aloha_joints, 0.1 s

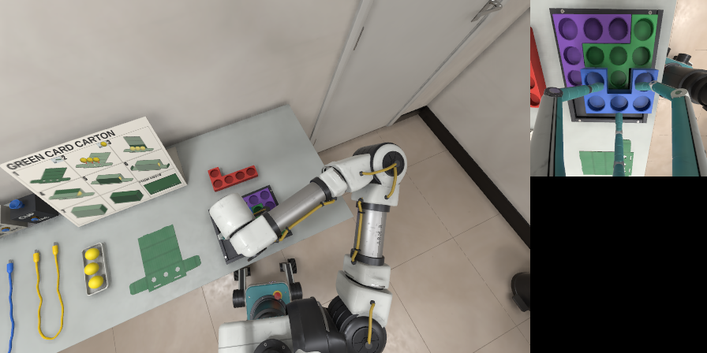R joints 124 20 -78 137 114 -90 -49, 374 54 883, 1 0 -100, -98 21 -1, 68, tips 0 -38 198, 34 22 199, -36 22 199. Torso joints 155. Base. Camera 275 -10 1639, 36 -4 -93, -11 -99 0
[2.166, 0.345, -1.362, 2.384, 1.996, -1.569, -0.863, 0.39, 0.000, -0.038, 0.198, 0.034, 0.022, 0.199, -0.036, 0.022, 0.199, 0.155, 0.000, 0.000, 0.000]

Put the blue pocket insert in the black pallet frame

[2.162, 0.346, -1.362, 2.378, 1.996, -1.570, -0.872, 0.30, 0.000, 0.003, 0.185, -0.020, -0.011, 0.174, 0.020, -0.012, 0.174, 0.155, 0.000, 0.000, 0.000]
